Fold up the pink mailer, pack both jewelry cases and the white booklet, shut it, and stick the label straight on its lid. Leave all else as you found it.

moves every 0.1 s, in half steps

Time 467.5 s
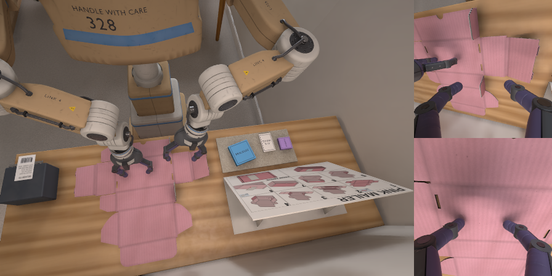C567 R448680293504598479599500516056t500466646i500538647e400586314 L486654299478595477596525511067t500542646i500459647e547582339

R477438521t500512500e473454490 L369522486503492464500
R454422533499498494500t500510498i500484497 L400536495503494470500
R419442542502494476500t500502500i500497500 L439538499501496480500
R392462546502492460500t500502500i500488500e287490504 L471538502500498488500
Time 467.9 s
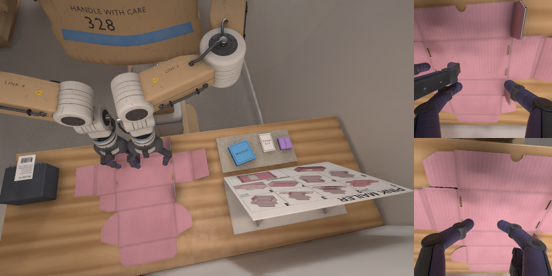C567 R439668299511597479598493518035t500477645i500529646e383577310 L465661296499598479599504515067t500542646i500458647e510580333

R381474551503490452500t500507498i500490498e255506543 L484538500501498492500
R397496549504490458500t500521493i500471490 L492552501
R419524540505492466500t500500501i500496500 L497566504
R453538527503494480500t500502500i500492499 L505562505498500500500
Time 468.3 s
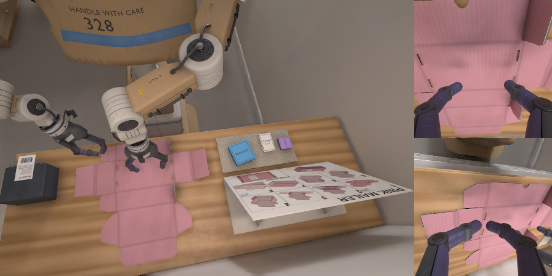C567 R418668308540590483591464523005t500490642i500511642e341582322 L462672296503598480599500516067t500542646i500458647e503586335

R483538516t500489504i500510505 L506548503
R501530506 L504528503
R504522503 L502510502
R501512504
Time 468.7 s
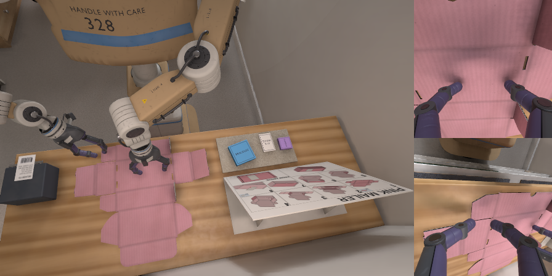C567 R416675309543589484589461524024t500479646i500520646e337588326 L463679296504598480599500516067t500542646i500458647e502591336

R499502504500500498500i500501500 L501498504
hold
hold
hold
hold
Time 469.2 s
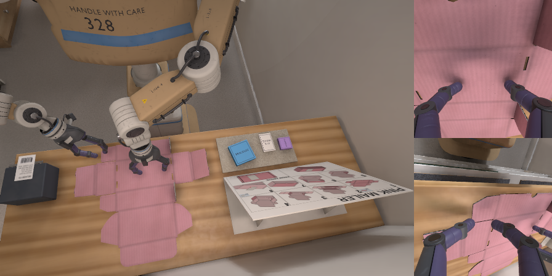C567 R416675309544588485588460524026t500479646i500521647e336588326 L463679296504598479599500516067t500542646i500458647e502591336

R504498503
R506498503 L505496505
hold
hold
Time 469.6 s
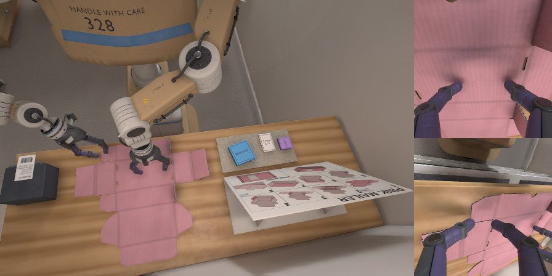C567 R416675309544588485588460524026t500479646i500521647e336588326 L463679296504598479599500516067t500542646i500458647e503591336

R502498502
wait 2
L506500503
L510506503
L508518503
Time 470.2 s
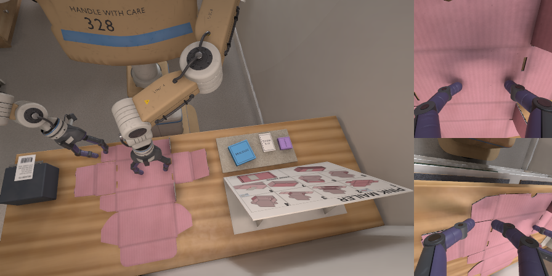C567 R416675310544588485588460524026t500479646i500521647e336588326 L464680296503598479599500516067t500542646i500458646e503591336

L506524503
L505524505
Li500499501
hold
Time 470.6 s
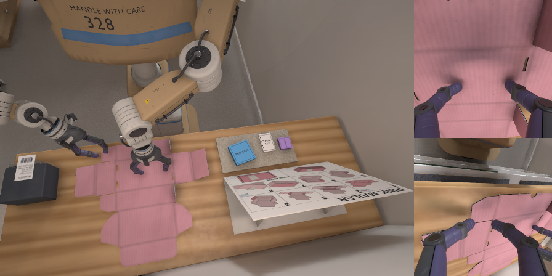C567 R416675310544588485588460524026t500479646i500521647e337588326 L463680296503598479599500516068t500543646i500459645e503592336

L507524505502500500500
Lt500499501i500499503
Li500499503
R502500500 Li500499503
R504510501
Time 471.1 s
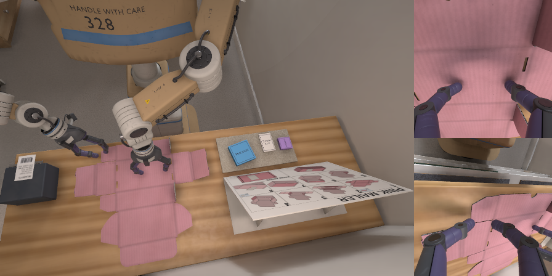C567 R416676310544588485588460524026t500479646i500521647e337589326 L463680296503598479599500516067t500543646i500459646e503592336

R504518503500500502500 Li500498503
R506514503 Lt500499501
R508508503
R512502502
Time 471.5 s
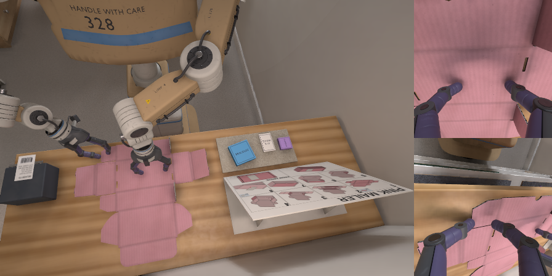C567 R417679310543589485589461524025t500479646i500521647e338591325 L463680296503598479599501516067t500543646i500459646e504592336

R516498502 Li500497503
R518498503
R518496503 Lt500498501
R514494502
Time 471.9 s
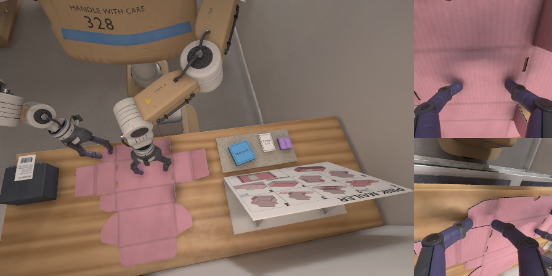C567 R419678310542589484589462524029t500475647i500521647e340591324 L463680296502598479599501516067t500543646i500459647e504592336

R512488502 Li500496502
R512480502t500506499 Li500496502
R514472502e503482494 Li500496502
R518466503t500510498e505476491
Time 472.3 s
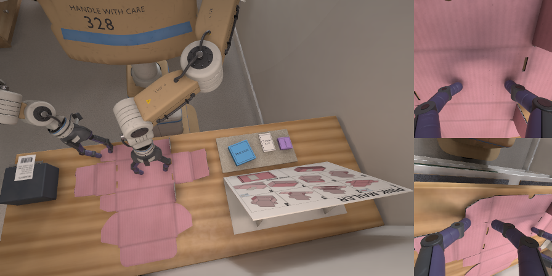C567 R420675310542589484589462524032t500472647i500521647e341589323 L463680296502598479599501516067t500543646i500459647e504592336

R524464504t500511497 Li500495502
R532464505t500512497
R528470504t500513497
R502482500t500513497
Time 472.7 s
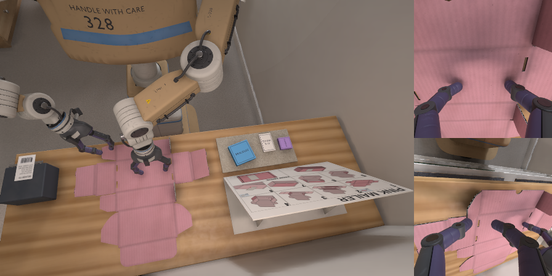C567 R423668311542589484589462524027t500478646i500521647e344584320 L464680296502598479599501516067t500543646i500459647e504592336

R472500498 Li500495502
R456518495t500499500 Li500495502
R464534497t500494502
R484544498t500493502
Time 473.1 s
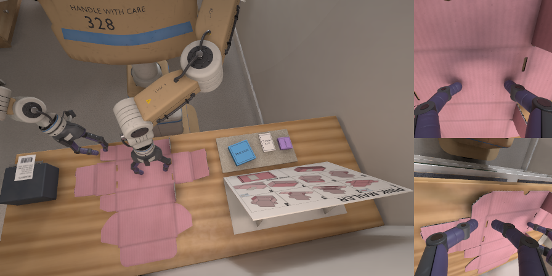C567 R417672310543589485589461524022t500483645i500521646e337586325 L464680296503598479599501516067t500542646i500458647e504592336

R502542500
R514526502
R520510503 Lt500499500
R521500505
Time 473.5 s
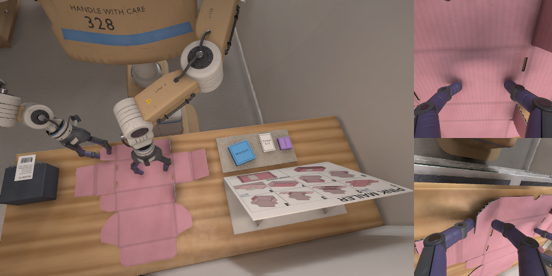C567 R419678310543589485589461524026t500479646i500521646e339591324 L464680296503598479599501516067t500542646i500458647e504592336

R521492505
R525474506
R532462505e523476479
R543464507
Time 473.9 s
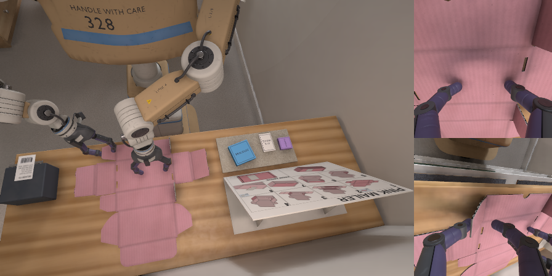C567 R424674311543589484589461524027t500478646i500521646e343589321 L464680296502598479599501516067t500542646i500458646e504592336

R551476510 Lt500499501
R555490510 Li500494502
R551502508t500502499
R545512507
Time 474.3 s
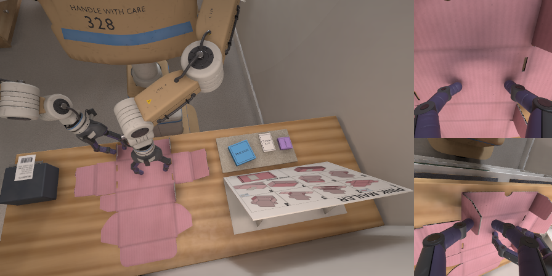C567 R434672312543589484589461524027t500477646i500521646e354588316 L464680296502598479599501516067t500542646i500458646e504592336

R537520508t500503499
R527522506
R517520505
R510512503 Lt500500501
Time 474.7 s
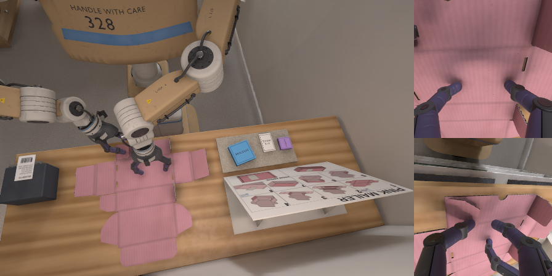C567 R440676313543589484589461524025t500480645i500521646e360592315 L464680296502598479599501516067t500542646i500458646e504592336

R504504503
Rt500500501
R496492501t500499501
R484476500
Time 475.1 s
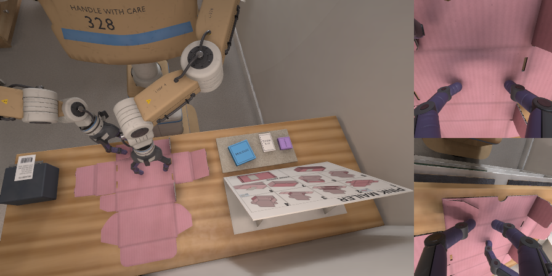C567 R440677314543589484589461524024t500480646i500521646e360593315 L464680296503598479599501516067t500542646i500458646e504592336

R474468498498502502500t500498500e480466499
R473478502492504511500e507468491
R477494507485508522500
R480502509480510525500
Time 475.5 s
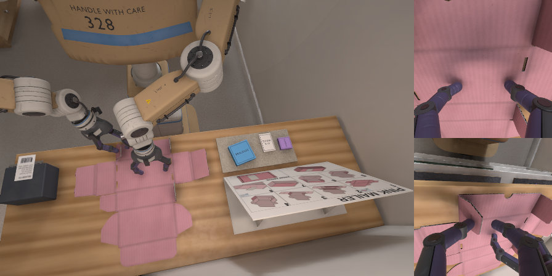C567 R434673314536591478592469524026t500478646i500521646e361587314 L464680296503598479599501516067t500542646i500458646e504592336

R482504509480510525500 Li500493502
R480504509480512525500
R480504509478512525500e629478491
R480504509478510525500e643470502
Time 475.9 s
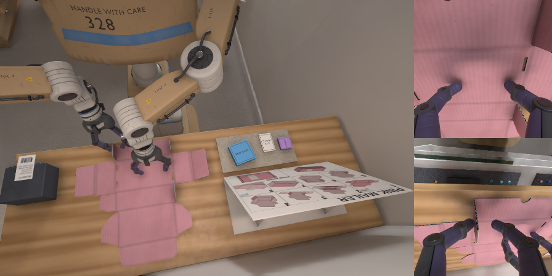C567 R429674315519591463597488520026t500478646i500521646e381584311 L464680296503598479599501516067t500542646i500458646e503592336

R485502506480510523500e637476515
R492500501488506514500
Lt500501500
hold
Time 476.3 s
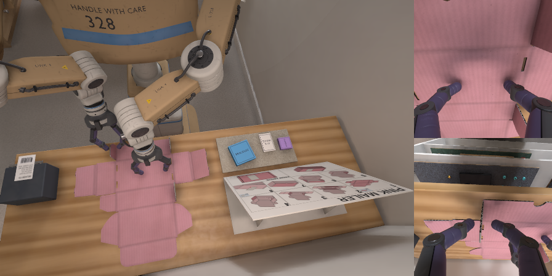C567 R427674315508588454599499516026t500478646i500521646e398581313 L464680296503598479599501516067t500542646i500457646e503592336

R500498502
Lt500501501
hold
hold
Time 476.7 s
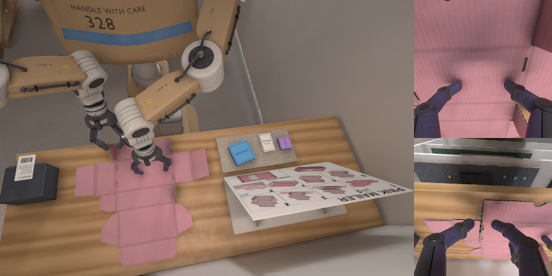C567 R427674315508588454599500516026t500478646i500521646e398581313 L464680296502598479599501516067t500542646i500458646e504592336

Lt500502501
R498500500
hold
Li500494501
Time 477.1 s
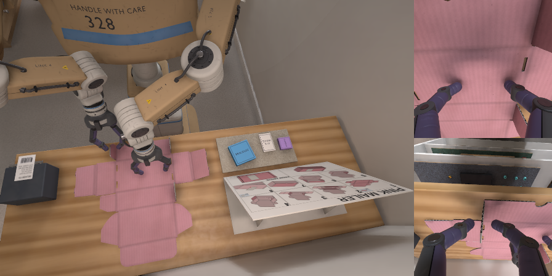C567 R426674315508588454599500516026t500478646i500521646e398582313 L464680296502598479599501516067t500542646i500458646e504592336

hold
hold
Rt500505500i500495500
Li500494502
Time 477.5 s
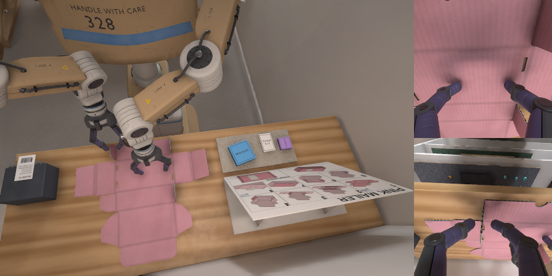C567 R426674315508588454599500516022t500481646i500519647e398582313 L464680296503598479599500516068t500542646i500458646e503592336

Rt500505500i500495500
Rt500505500i500495500
Rt500505500i500495500
Rt500505500i500495500 Lt500503501
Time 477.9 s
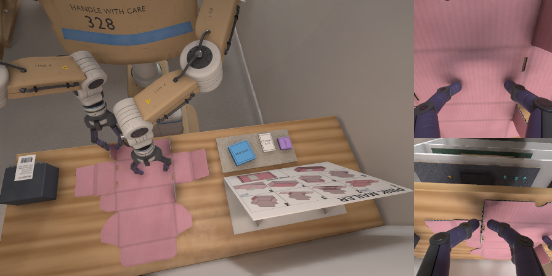C567 R426674315508588454599500516010t500487646i500513647e398582313 L464680296503598479599501516068t500542646i500458646e503592336

Rt500505500i500495500
Rt500505500i500495500
Rt500505500i500495500 Li500494503
Rt500505500i500495500
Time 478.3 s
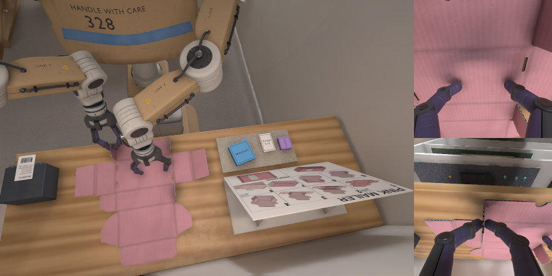C567 R426674315508588454599500516000t500492646i500509647e398582313 L464680296503598479599501516067t500543646i500458646e503592336

Rt500503499i500495498
Rt500507496i500488494
Rt500511494i500481490
Rt500512493i500481490 Li500493502
Rt500513494i500481490
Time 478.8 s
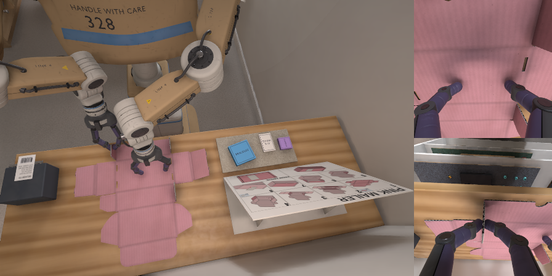C567 R426674315508588454599500516000t500493646i500507646e398582313 L464680296502598479599501516067t500543646i500458647e503592336

R500496498502500502500
R502488490508502503500e483478495
R505480483512500502500e467462493 Li500492502
R506478473516500502500
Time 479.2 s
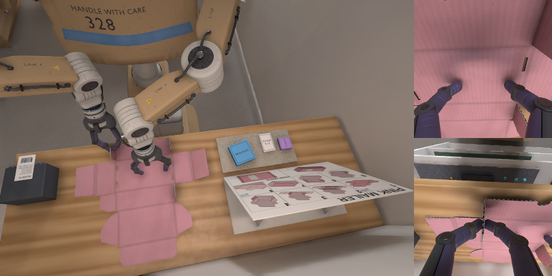C567 R427672313506591460599501516000t500493646i500507646e395578312 L464680296502598479599501516067t500543646i500458647e504592336

R507478467520500503500
R508480461522500503500
R509486457522500503500
R509492455522500503500
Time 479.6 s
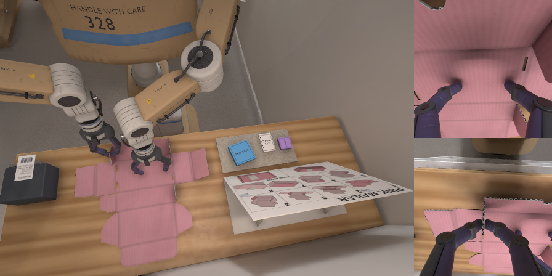C567 R428670306503597475599501516000t500493646i500507646e385573311 L464680296502598479599501516067t500543646i500458647e504592336

R509498455522500501500
R508502459520500501500
R508508463518500501500
R507510469516500502500 Li500492501
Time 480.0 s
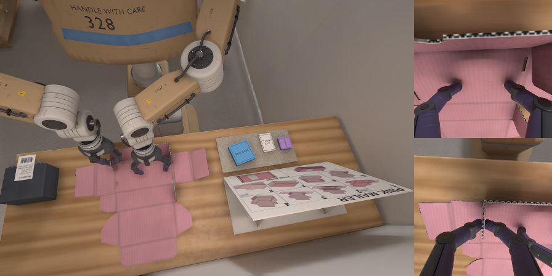C567 R429671299501599490599500516000t500493646i500507646e383573310 L464680296502598479599501516067t500543646i500458647e504592336

R504512472514500502500
R503512478512500502500
R503514480510500502500
R505514483510500502500
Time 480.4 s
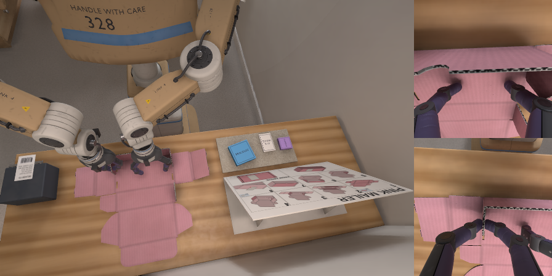C567 R430674295500600499599500516000t500493646i500507646e387576311 L464680296503598479599501516068t500542646i500458646e503592336

R503508492504500501500 Li500492502
R498490516486500498500
R494476538470500497500
R492474553464500497500e476478498 Le495518505
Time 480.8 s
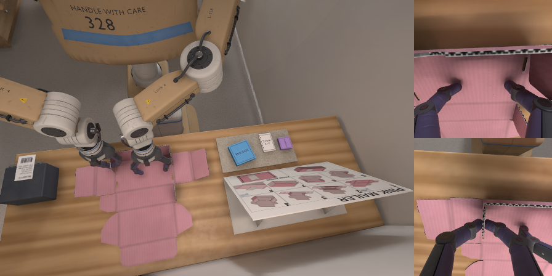C567 R429671299501599488599501516000t500493646i500507646e384574310 L464680296503598479599501516068t500542646i500458646e503592336

R492482553468500495500e494484499
R497490534483500495500
Lt500503501
hold
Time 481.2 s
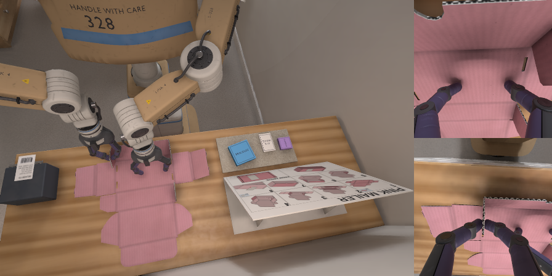C567 R428670304504597476599500516000t500493646i500507646e383572310 L464680296503598479599501516068t500542646i500458646e503592336

hold
R499496506498500500500t500509496i500488495
R498494510t500502499i500497499
R499488508498500500500t500498500i500501500
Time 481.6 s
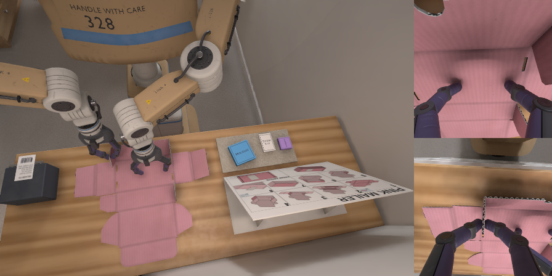C567 R428669305504597475599500516000t500492646i500508647e383572310 L464680296503598479599501516068t500542646i500458646e503592336

R500476502498500500500t500496500i500503500
R497460493499500496500t500493499i500506499
R491452478502498488500t500487499i500513499
R476462446508492473500t500490500i500511500
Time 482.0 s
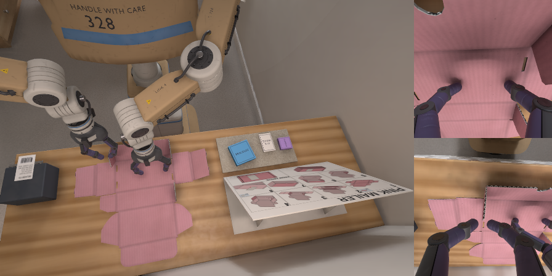C567 R427662302510597476598494517018t500482646i500516646e378568311 L464680296503598479599501516068t500542646i500458646e503592336

R465478414510488459500
R465502396508490459500
R478518393503492466500 Lt500504501
R493534400502492474500
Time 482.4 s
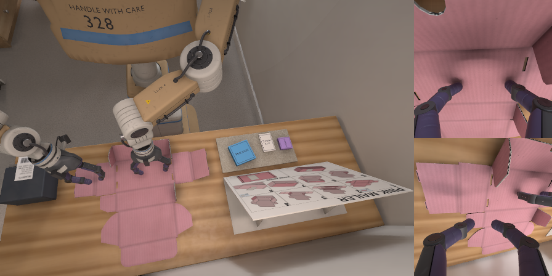C567 R422663281536592483592468523026t500479646i500521646e354574315 L463680296503598479599501516068t500543646i500459647e504592336

R498546411501494480500e511546496
R503556440500498488500e523540495 Li500491502
R507556471 Lt500503501
R505538491 Li500491502
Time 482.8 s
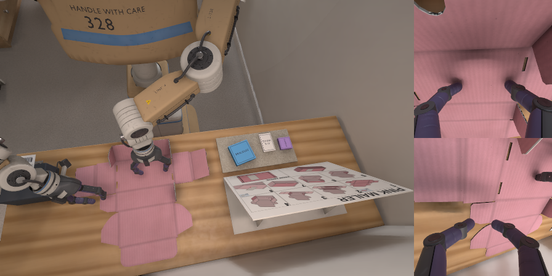C567 R423674270543589485589461524026t500479646i500521646e358582314 L463680296503598479599501516068t500543646i500458647e503592336

hold
L505526505
Lt500502500
Li500490502
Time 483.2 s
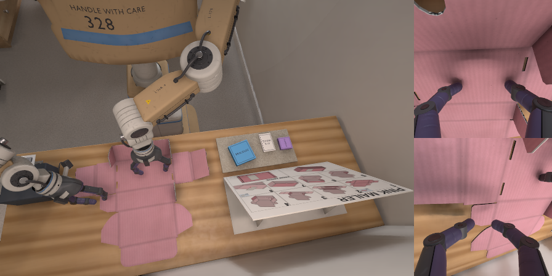C567 R423675270543589484589461524026t500479646i500521646e358584314 L463680296503598479599501516068t500543646i500459647e503592336

hold
hold
hold
R504498503
hold
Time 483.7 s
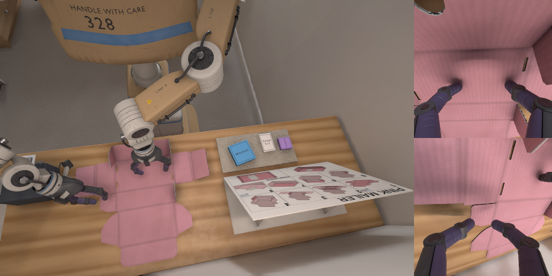C567 R423675270543589484589461524026t500479646i500521646e358584314 L463680296502598479599501516068t500543646i500458647e504592336

hold
Lt500501501
Li500489501
R502506500
R502518500500498498500
R504522501
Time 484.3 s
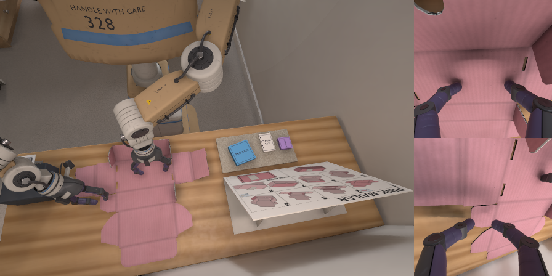C567 R423677270544589485589461525026t500479646i500521646e359585314 L464680296503598479599501516068t500542646i500458646e503592336

R508516501 Li500490502
R510506502
R514500504
R516500504
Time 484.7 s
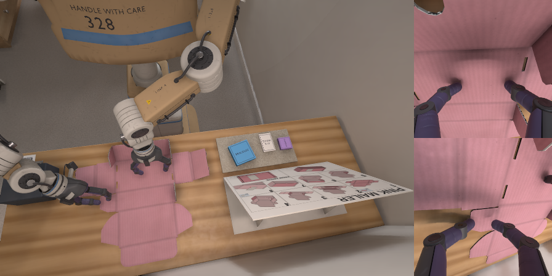C567 R424679270544589485588460525026t500479646i500521646e360587314 L464680296503598479599501516068t500543646i500458646e503592336

R517500505
R517498505
R516494504 Lt500501501i500489502
R514486504
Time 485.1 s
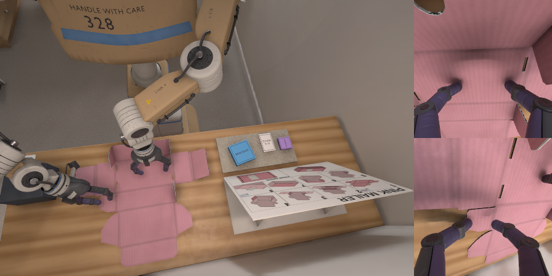C567 R426678270543589485589461524031t500474647i500521646e361586313 L464680296503598479599501516068t500543646i500458646e504592336

R512478504t500506499
R514470502t500508498
R520464503t500510498
R527464506t500511497
